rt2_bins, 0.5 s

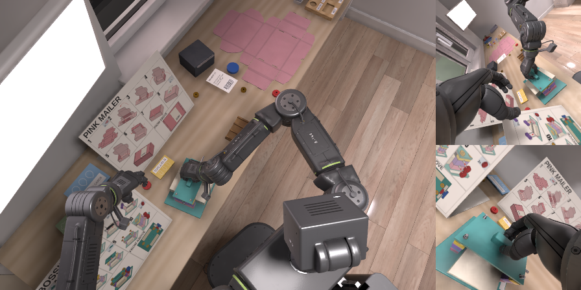R 448 40 118, 0 0 -100, 89 45 0, 10, tips 13 27 104, 19 50 105, 6 50 105, -8 35 47, -18 35 43. L 462 207 324, 0 0 -100, -35 94 1, 40, tips 12 -13 104, 20 -66 105, 6 -66 105, -8 -34 55, -18 -33 50. Base. Camera 165 183 1178, 28 -26 -92, -64 -76 2

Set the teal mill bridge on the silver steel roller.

0 128 127 127 128 128 128 173 126 101 137 130 144 132 130 145 133 128 128 130 128 128 130 128 128 128 128 128 128 129 128 128 128 128 128 128 128 128 128 128 128 128 128 128 128 128 128 128
